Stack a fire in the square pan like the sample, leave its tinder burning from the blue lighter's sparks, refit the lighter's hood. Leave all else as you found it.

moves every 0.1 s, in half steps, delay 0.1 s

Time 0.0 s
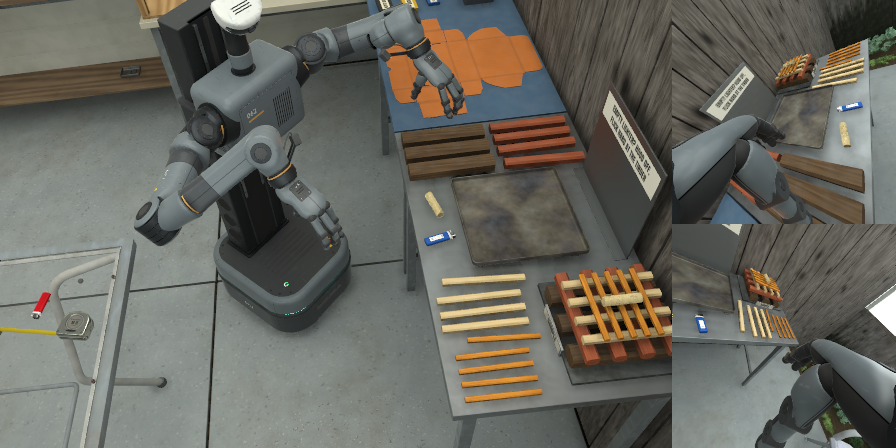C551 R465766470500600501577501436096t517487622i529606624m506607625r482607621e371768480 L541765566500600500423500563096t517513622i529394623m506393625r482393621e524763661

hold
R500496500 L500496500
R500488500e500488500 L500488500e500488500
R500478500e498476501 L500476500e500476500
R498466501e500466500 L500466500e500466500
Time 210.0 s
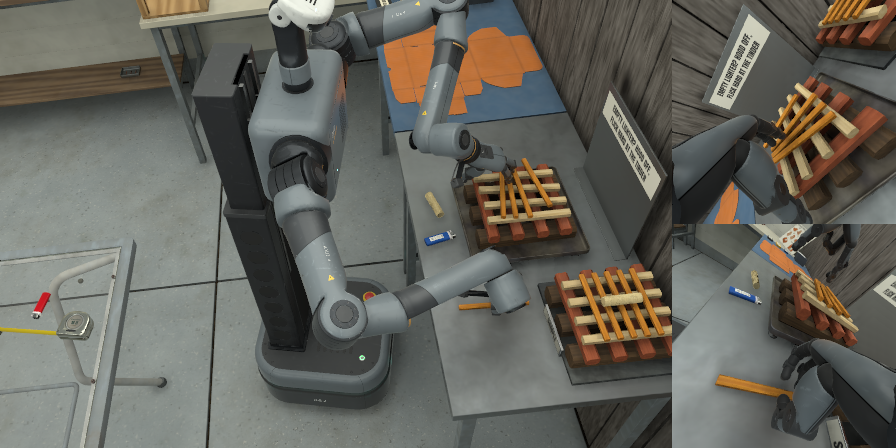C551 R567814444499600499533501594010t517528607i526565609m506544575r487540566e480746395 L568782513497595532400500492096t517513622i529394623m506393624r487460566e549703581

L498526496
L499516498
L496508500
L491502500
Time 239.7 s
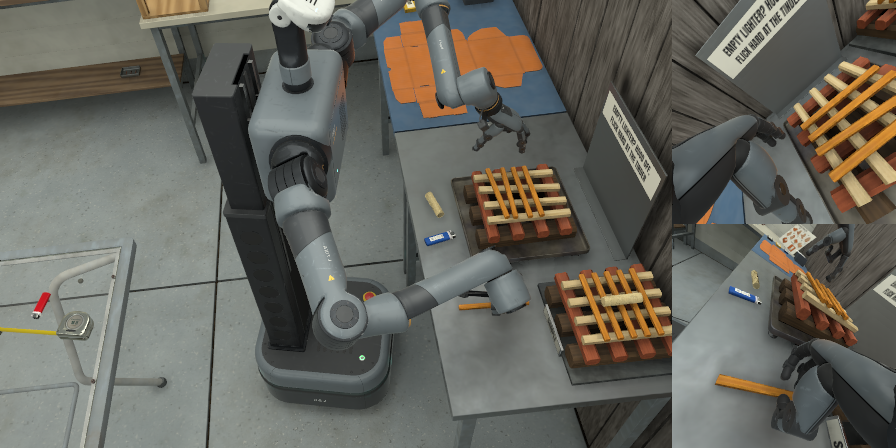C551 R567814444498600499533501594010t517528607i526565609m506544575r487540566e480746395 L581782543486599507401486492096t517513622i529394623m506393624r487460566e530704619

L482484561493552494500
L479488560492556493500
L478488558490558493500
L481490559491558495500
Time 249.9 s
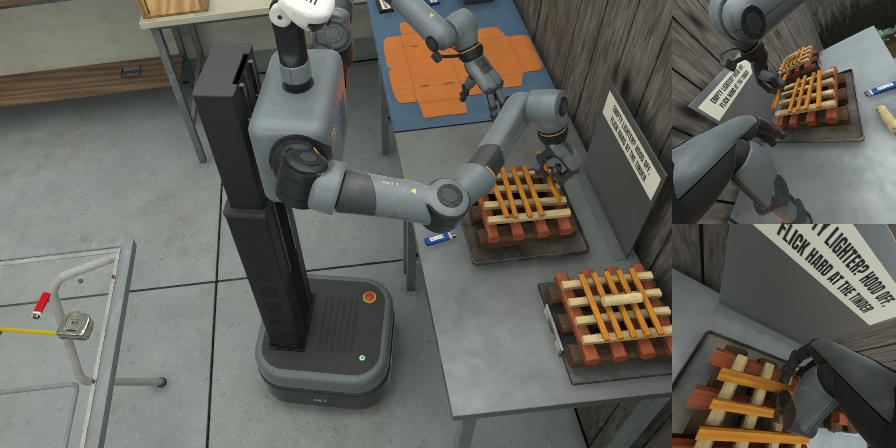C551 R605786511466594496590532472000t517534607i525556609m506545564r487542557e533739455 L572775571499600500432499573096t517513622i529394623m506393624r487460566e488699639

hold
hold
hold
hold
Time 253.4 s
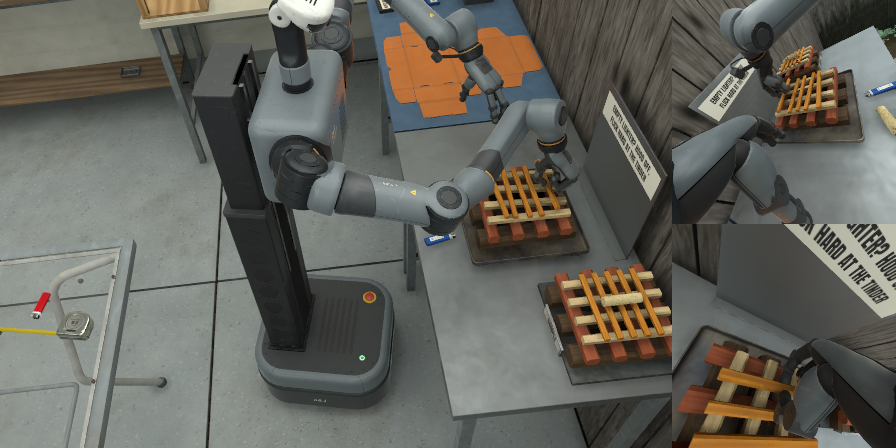C551 R605791509464593497590534471000t517534607i525556609m506545564r487542557e533741455 L572775571499600500432500573096t517513622i529394623m506393624r487460566e488699639

R500514500
R498514501t501504498i500496497
R498510501t500501499i500498499
R500506500t500499500i500501500
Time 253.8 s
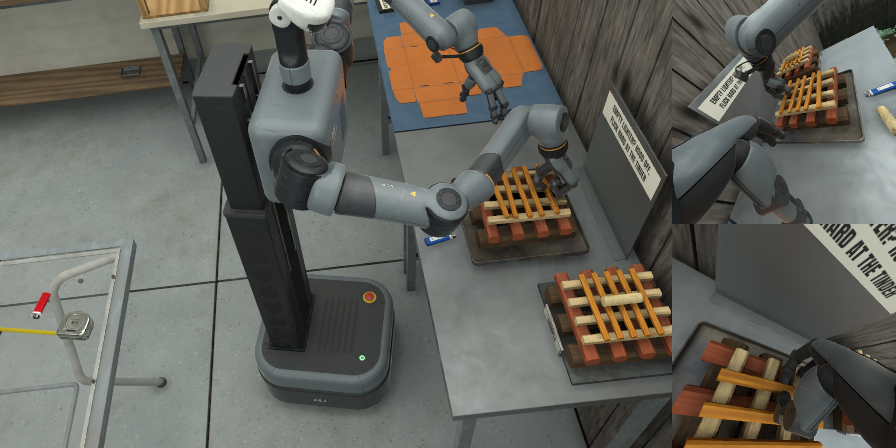C551 R605794509463593498589534471001t517533607i525556609m506545564r486543556e533742455 L572775571499600500432499573096t517513622i529394623m506393624r487460566e488699639

Rt500499500
Rt500498500i500502500
R500498500t500498500i500503500
R500492500t501495500i501506500m500500502r500499502
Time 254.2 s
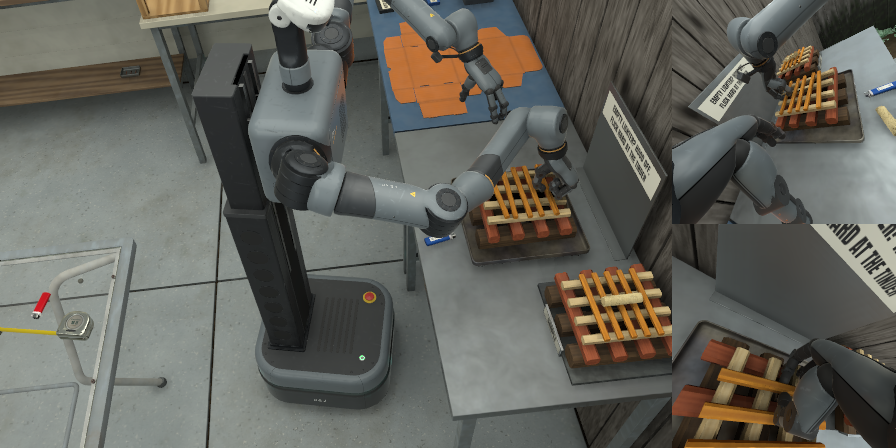C551 R605795509463593498589534471003t517531607i525557609m506545564r486543556e532743456 L572775571499600500432500573096t517513622i529394623m506393624r487460566e488699639

R499470498t501497500m500499505r500498506
R494450501t500499500m500500506r500497507
R466440507501494493500m500500506r500498506
R433448511504484485500t500498500i500504500m500500506r500500505
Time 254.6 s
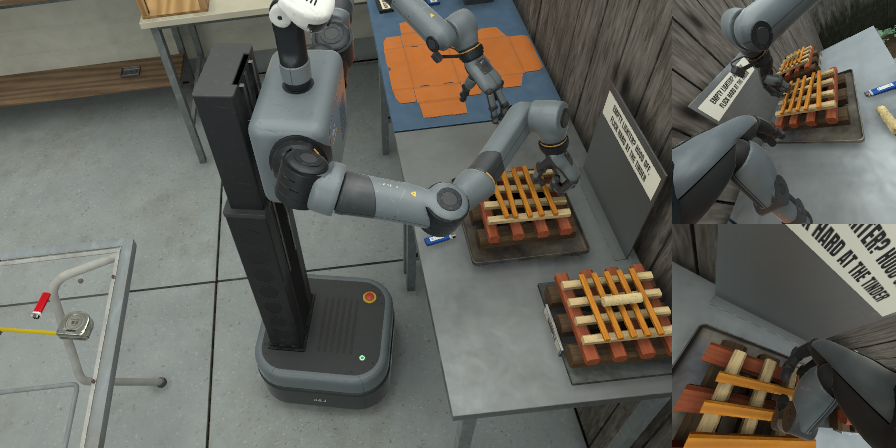C551 R605789509464593498589534471009t517528607i525563609m506544568r487541561e533741455 L572775571499600500432499573096t517513622i529394623m506393624r487460566e488699639

R401478515505478478500t500492501i501509500
R377508519506474475500t500490501i501511500m500500503e459542415
R365524523506474475500t500492501r500500501e454542424
R366528524507476477500t500496499e455540441
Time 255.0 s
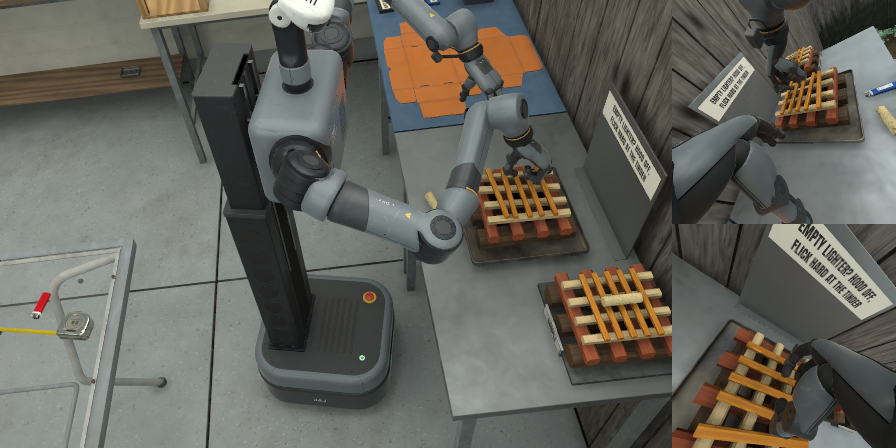C551 R586784512479598496597520486020t517522608i526571609m506544574r487541566e527746439 L572775571499600500432500573096t517513622i529394623m506393624r487460566e488699639

R368530524506480484500t500498499e461540458
R368530524503484488500e466538474
R370534523502488490500e473536488
R377540524502490495500e476536500
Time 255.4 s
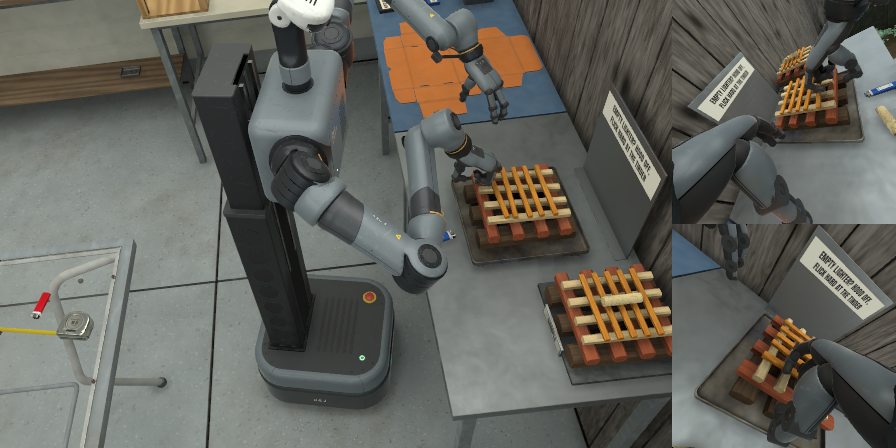C551 R558789517494600498600506501026t517517607i527575609m506544575r487540566e518755429 L572775571499600500432499573096t517513622i529394623m506393624r487460566e488699639

R403562518501494497500e477538502
R433578513501496497500e477534502
R465574505e479526498
R487558501e486516498
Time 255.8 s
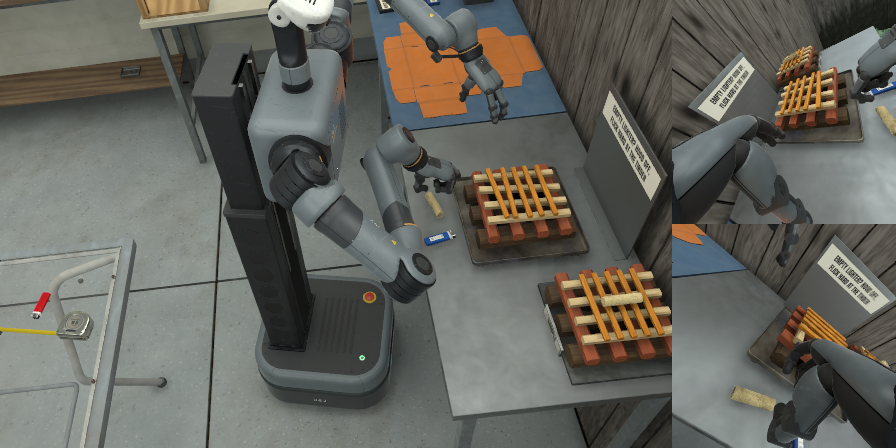C551 R536804521499600499600501506026t517517607i527575609m506544575r487540566e512763429 L572775571499600500432499573096t517513622i529394623m506393624r487460566e488699639

R498534501
R500512500
hold
hold
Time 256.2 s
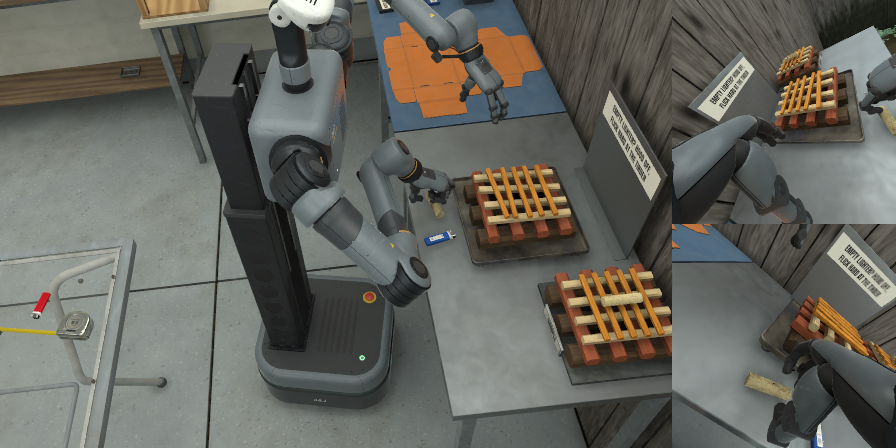C551 R535810522498600499600502506026t517517607i527575609m506544575r487540566e511765429 L572775571499600500432500573096t517513622i529394623m506393624r487460566e488699639

hold
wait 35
R503508503502496499500
R507516506503494497500
R503528503
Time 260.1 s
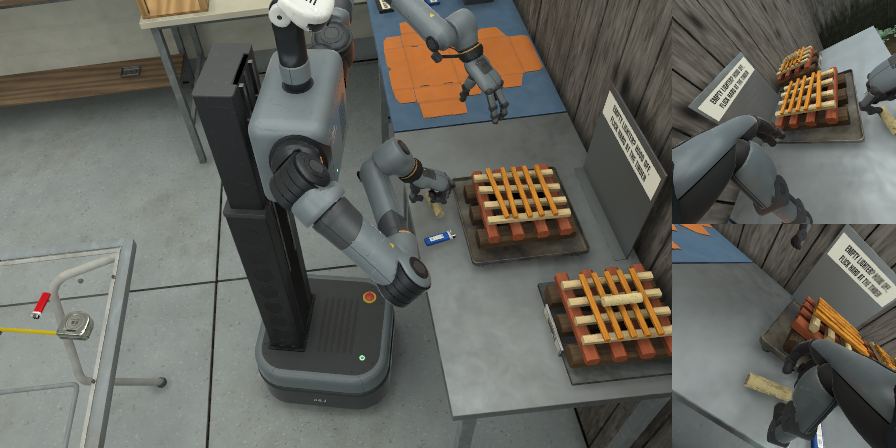C551 R536811522499600500600501508026t517517607i527575609m506544575r487540566e511764428 L572775571499600500432500573096t517513622i529394623m506393624r487460566e488699639

R500536500
R500538500
R500538500
R500528500e498502501
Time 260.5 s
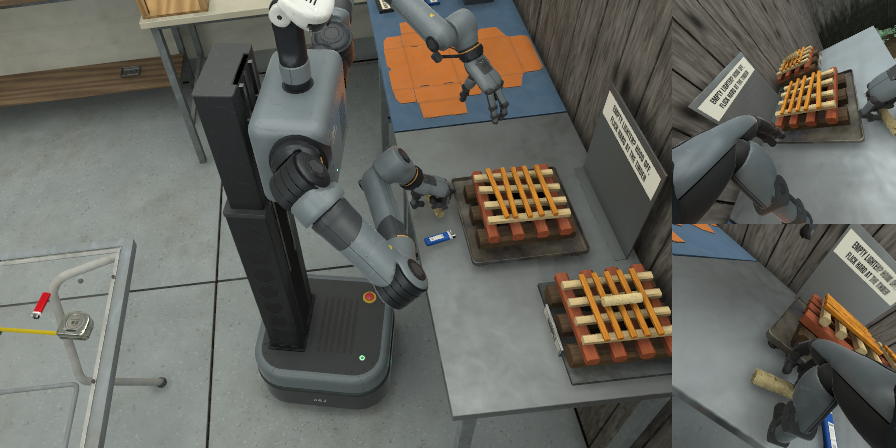C551 R537817522500600500600500509026t517517607i527575609m506544575r487540566e510766429 L572775571499600500432499573096t517513622i529394623m506393624r487460566e488699639

R500516500t501502500i500497500
R502510499t500508500i499492500
R502510499t500512500i499488500
R500510500i500494500
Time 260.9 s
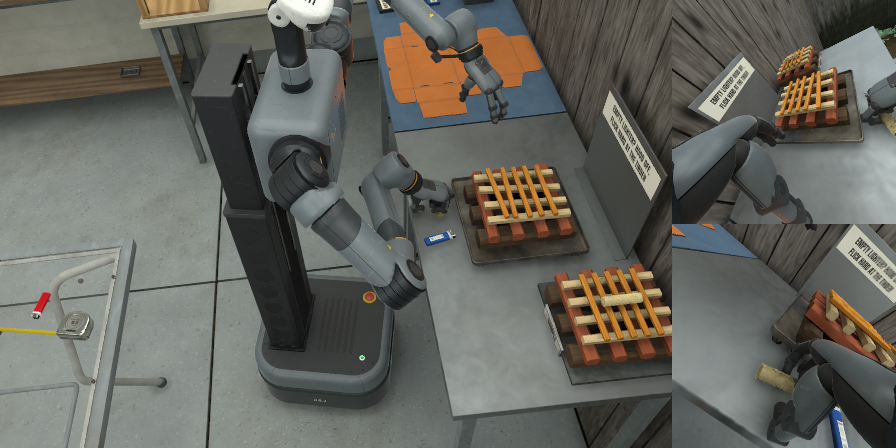C551 R537820522501600501600499509019t517522607i526571609m506544573r487540566e509766429 L572775571500600500432500573096t517513622i529394623m506393624r487460566e489699639

Rt500507500i500503499
Rt500504500
Rt500504500
Rt500493500i499495500m500500502
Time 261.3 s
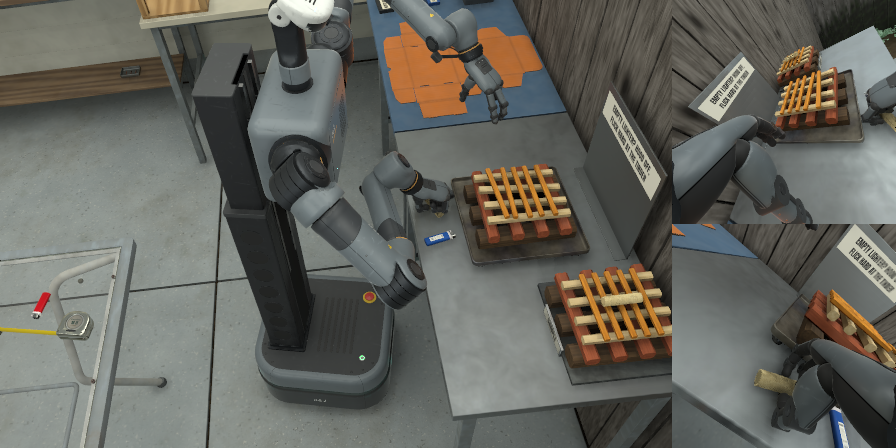C551 R537820523501600501600499509010t517531608i526571609m506544573r487540566e510767429 L572775571500600500432500573096t517513622i529394623m506393624r487460566e489699639

Rt500495499i499492499m500500499r500500497
Rt500497499i499492499m500500497
R499508498t501502499i500494499m500500497r500500497
R499502498m500500497r500500497
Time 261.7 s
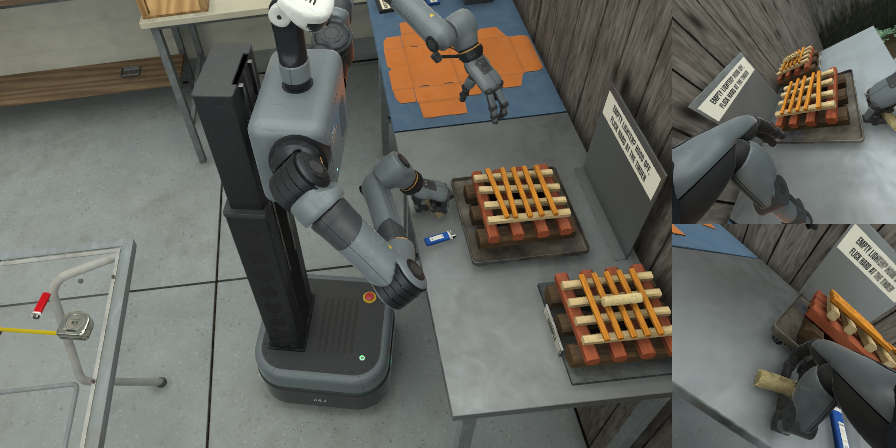C551 R537821523501600501600499509011t517527607i526565608m506544571r487540564e510767429 L572775571499600500432499573096t517513622i529394623m506393624r487460566e489699639

R497492499t501503499i500496499m500500497r500500497
R497472499m500500497r500500497
R500454500t500504499i500496499m500500497r500500497
R504442498500496500500t500502500i500498500m500501498
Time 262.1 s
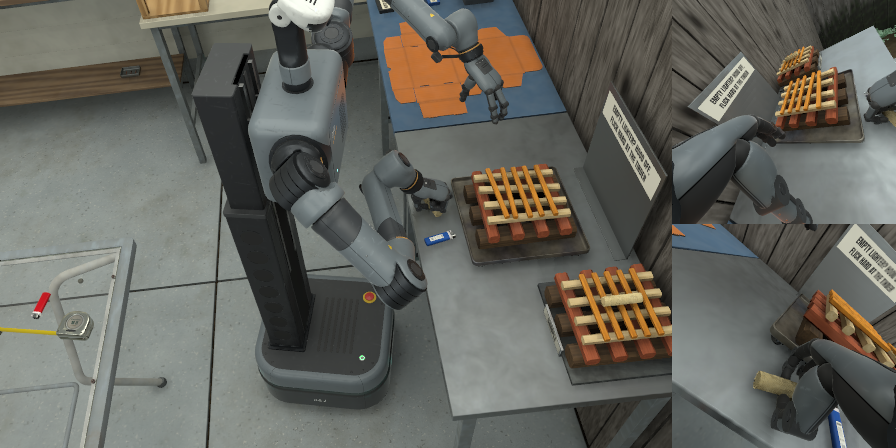C551 R537817522500600501600500509008t518528607i525562608m506544566r487540560e510766429 L572775571499600500432499573096t517513622i529394623m506393624r487460566e488699639

R508438494500488500500t500501500m500501500r500501499e516468482
R518442487500472500500m500500502r500501501e513448461
R528450480500456500500m500499503e504432443
R537454474500446500500r500500502
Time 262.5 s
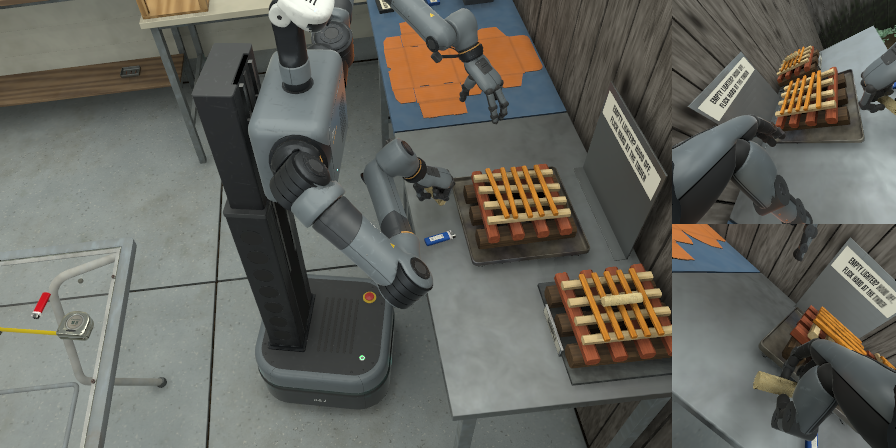C551 R539805521500600501597500524009t517528607i525563609m506544566r487541559e512756421 L572775571500600500432500573096t517513622i529394623m506393624r487460566e488699639

R540458473500442500500
R547460474500442500500i500497499
R557462476498444501500t500502499r500500499
R577462480499444503500i500496498m500501499r500501498
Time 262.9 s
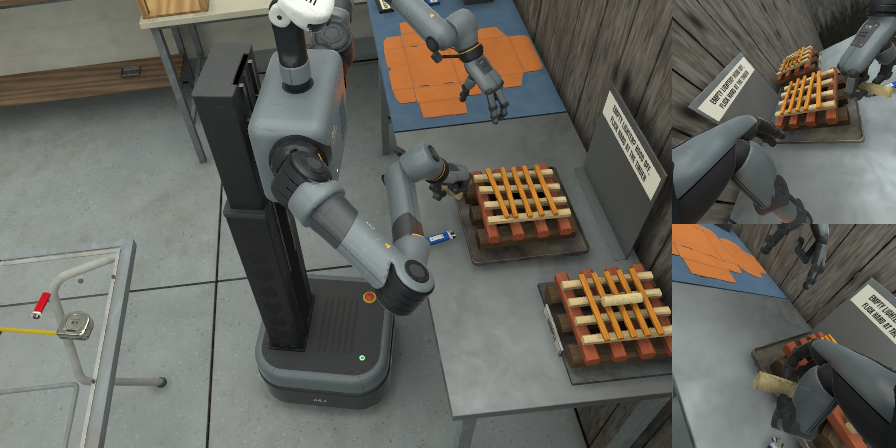C551 R547797516500600500582500557008t517528607i525563609m506544568r487541561e511743412 L572775571499600500432500573096t517513622i529394623m506393624r487460566e489699639

R595462481501444502500t500503499m500501498
R612462481500446500500m500500497r500501498
R619462481500448500500t501504499i500495498m500500497r500501498
R616462484500448500500
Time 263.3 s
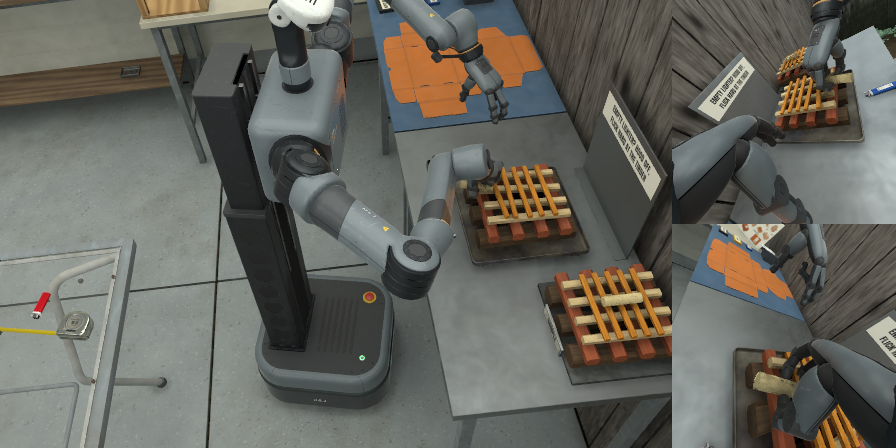C551 R567789511499600499552501585008t517529607i525562608m506544566r487542559e515725411 L572775571500600500432499573096t517513622i529394623m506393624r487460566e489699639

R604468487500452500500
R571490492501464502500
R540512495501478502500
R516516497
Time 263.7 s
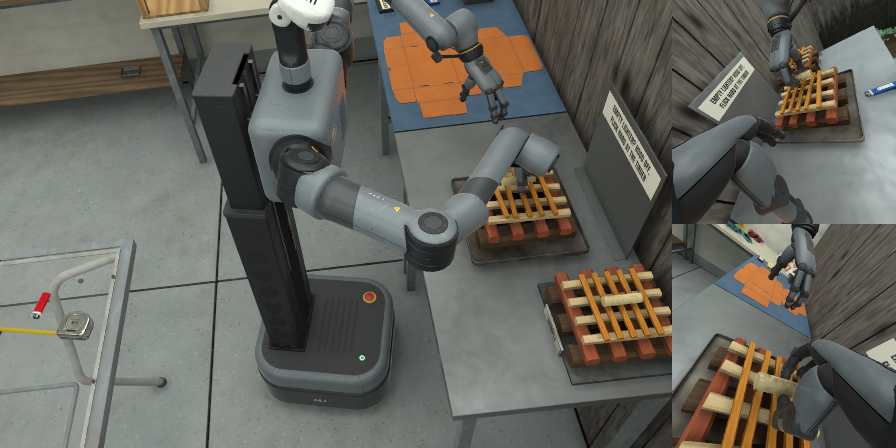C551 R589783508499600500521500598008t517529607i525562608m506544564r486543557e524722422 L572775571499600500432499573096t517513622i529394623m506393624r487460566e488699639

R504506498499498498500
Rt501503499i500496499r500500499
Rt501502499i500498499m500500501r500499500
Rm500500502r500499502
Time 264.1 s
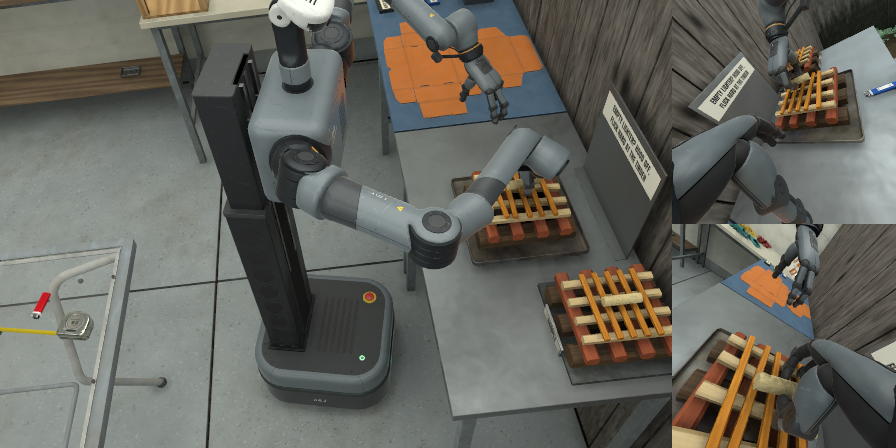C551 R591785508499600500517500599008t517528607i525562609m506544564r486543557e525724424 L572775571500600500432500573096t517513622i529394623m506393624r487460566e488699639

Rm500500503r500499503
Ri500497499m500500503r500499503
hold
hold
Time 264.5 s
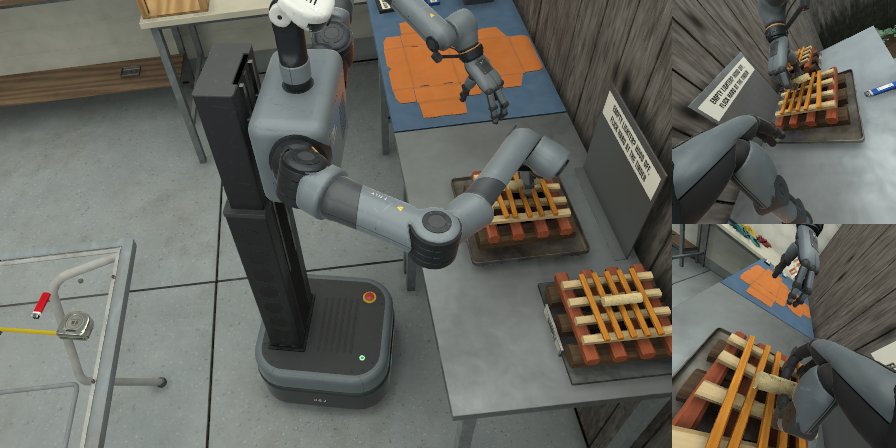C551 R591785508499600500517500599008t518529607i525562609m506544567r487542560e525724424 L572775571499600500432499573096t517513622i529394623m506393624r487460566e489699639

hold
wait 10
Rt500501500m500499501r500500501
hold
hold
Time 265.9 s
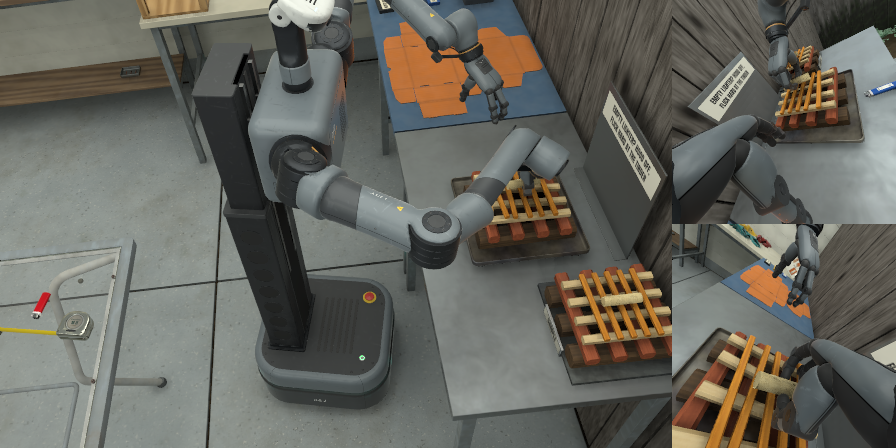C551 R591785508499600500517500599008t517529607i525562609m506544568r487541561e525724424 L572775571499600500432499573096t517513622i529394623m506393624r487460566e489699639

hold
hold
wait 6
R500508504501504506500
R502516508500508509500
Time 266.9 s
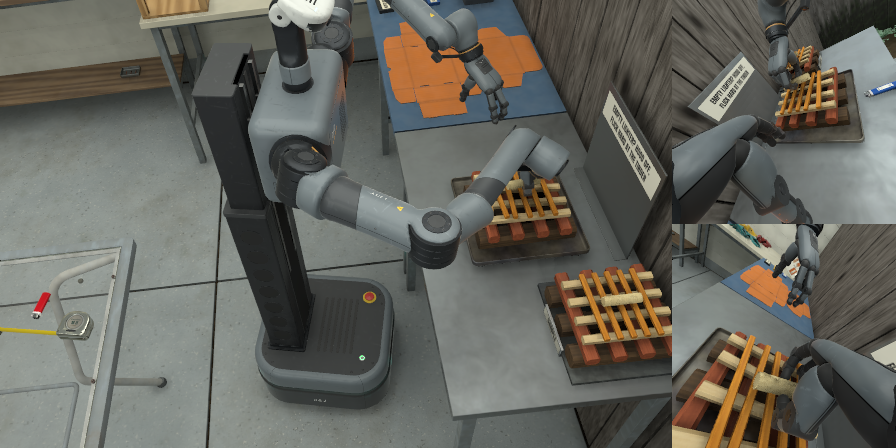C551 R591785508499600500517500599008t517528608i525562609m506543569r487541561e525724424 L572775571499600500432499573096t517513622i529394623m506393624r487460566e489699639

R501520506499506507500
R501518502
R500518500
R500514500i500498499
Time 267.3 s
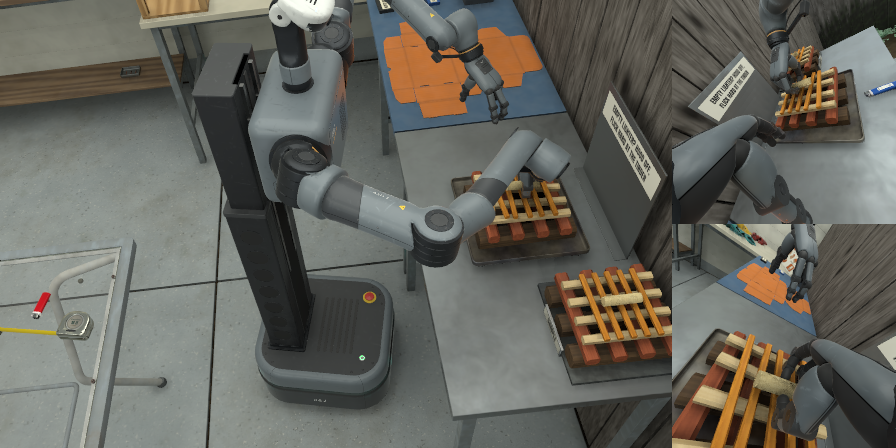C551 R591789509494600500521502598008t517528608i525562609m506543569r487541561e526726426 L572775571499600500432499573096t517513622i529394623m506393624r487460566e489699639

R500510500t500501500i500499500
Rt500499500i500501500
Rt500498500i500502500
R500496500t500498500i500502500
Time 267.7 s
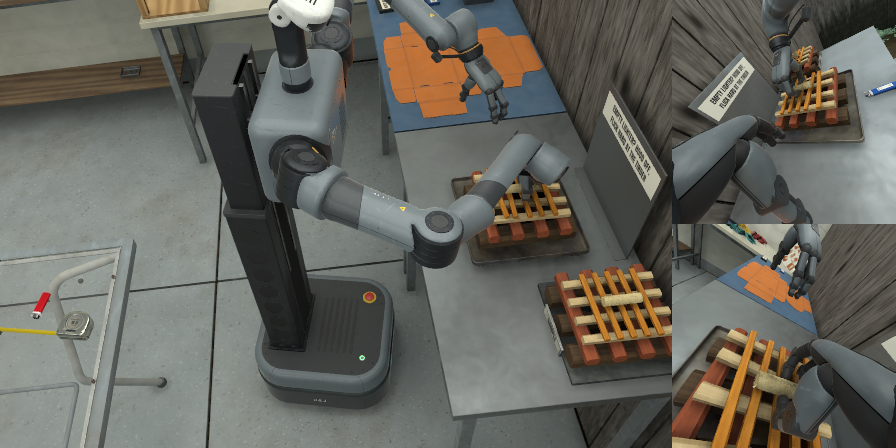C551 R591791509494600500521501598009t517528608i525562609m506543569r487541561e526727426 L572775571499600500432499573096t517513622i529394623m506393624r487460566e489699639

R500480500t500497500i500503500
R500460500t500497500i500504500m500500501r500500501
R500440500t500498500i500504500m500500503r500499503e500466496
R498432501m500500505r500499504
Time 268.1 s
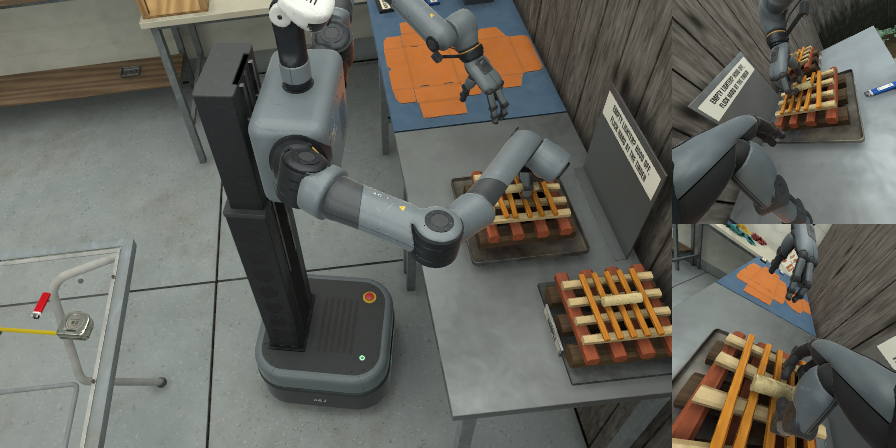C551 R591787509494600500521501598014t517524608i526566609m506543569r487541561e526725426 L572775571499600500432499573096t517513622i529394623m506393624r487460566e489699639

R498440501
R500456500m500500503r500500502
R500476500
Rr500500501
